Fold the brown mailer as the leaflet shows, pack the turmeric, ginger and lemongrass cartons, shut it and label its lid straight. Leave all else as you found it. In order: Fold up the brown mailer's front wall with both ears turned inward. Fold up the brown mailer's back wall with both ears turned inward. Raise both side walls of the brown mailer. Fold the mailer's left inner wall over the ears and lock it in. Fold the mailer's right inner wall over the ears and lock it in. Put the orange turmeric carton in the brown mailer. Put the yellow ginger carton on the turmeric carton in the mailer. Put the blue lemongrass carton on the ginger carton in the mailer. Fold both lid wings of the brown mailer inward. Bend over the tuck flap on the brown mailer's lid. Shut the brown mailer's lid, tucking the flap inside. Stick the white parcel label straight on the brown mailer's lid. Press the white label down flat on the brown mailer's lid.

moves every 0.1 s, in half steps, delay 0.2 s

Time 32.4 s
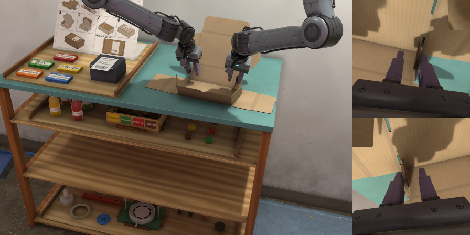C533 R565703626500593536406487531030e610614541 L525703642525593527409512540030e432614620

R479512515503496510500 L526512496497504490500
R488508510 L515508500
hold
hold
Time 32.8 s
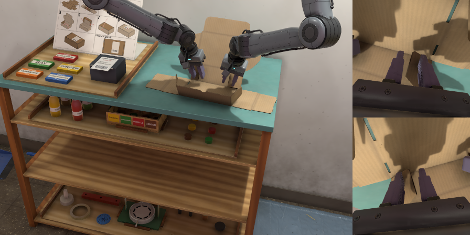C533 R559706628492592539406479528030e609615542 L530706640533592523412521542030e433615619

hold
R504494478487490491500 L485494492498510513500
R510486457475478480500 L468488483496522528500
R518480449477460471500 L454482480500536534500
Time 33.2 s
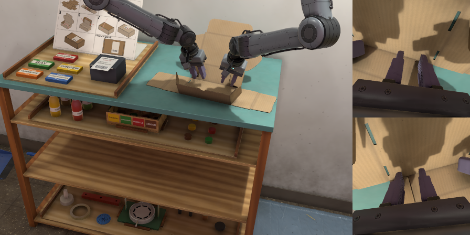C533 R559706629491592539406479528030e609615542 L531706640533592523412521542030e434615619

R528478448484446467470 L447480483504546534470
R535480458498438471500 L450484494511554524500
R539484471510432478500 L456486505518560511500e470476567
R540488480518430484500 L459488510520562504500
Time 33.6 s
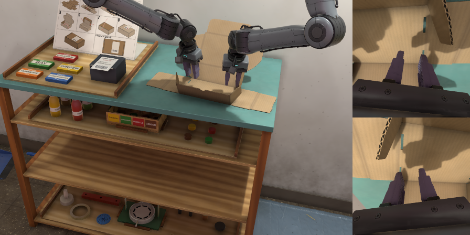C533 R563702619501597523400501502030e616615546 L521702636516597517423501564030e431614626

R539490484521432487500 L465490515520562498500
R542490485519432488500e583450511 L467490516521562494500
R548492486517430489500e584444517 L465490517521560494500
R563498481509430489500 L463492522520562496500
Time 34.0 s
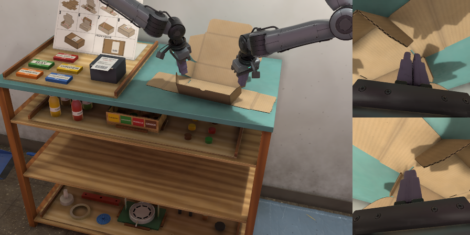C533 R572699613499593536414517452000e634607547 L513699638521595523461486591000e424607639

R579506470498434486500 L457496523516562497500
R590518465477456486500 L442502528508558506500
R597530461457478484500e550458541 L431508533502552514500
R594530466451492481500 L418518539492536528500
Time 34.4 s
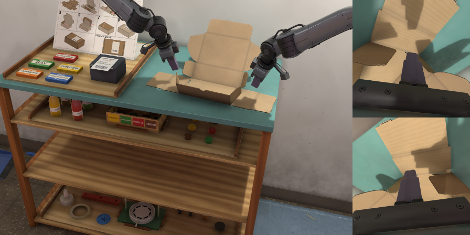C533 R585698609488592538452528417000e652593551 L504698642536590523506473596000e415596648

R584528468455502482500 L404530541482518543500e498466551
R554518478469504488500 L407530538479504548500e514486548
R521506492 L422524534482498543500
R502502499 L454516520488496529500
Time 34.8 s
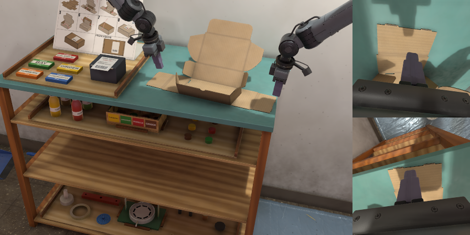C533 R605705601498600506463505407000e660588559 L486702650521597509538483591000e411585659

L483508507
hold
L502500499
hold
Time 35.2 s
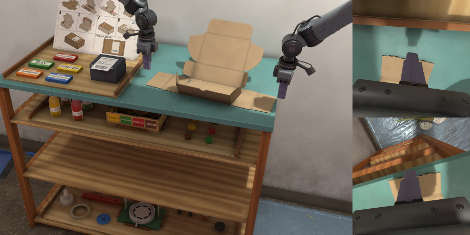C533 R608705600499600500462500407000e659588560 L474705655500600500539500592000e414585663

hold
hold
L501500498
hold
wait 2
